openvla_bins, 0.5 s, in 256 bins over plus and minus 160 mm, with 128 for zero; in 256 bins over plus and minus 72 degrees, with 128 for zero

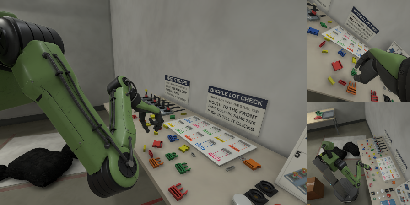R -9 110 633, 10 95 28, 94 -19 29, 20, tips 15 29 124, 24 64 125, 6 64 126, -10 40 66. Base. Camera 439, 1 -95 -32

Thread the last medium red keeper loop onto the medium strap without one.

125 177 140 130 128 136 63 128 127 128 128 129 128 128 129 128 128 128 128 128 128 128
